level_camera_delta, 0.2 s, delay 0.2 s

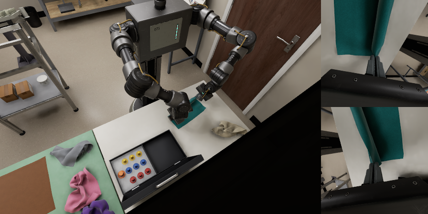R 123 929 533, -6 91 40, 55 37 -75, 2. L 307 935 705, -24 93 28, -60 -37 71, 2. Base. Camera 1835, 4 84 55, 100 -5 0

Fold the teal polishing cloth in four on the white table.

R493488506498513486498 L497493502493500495498 B500500500
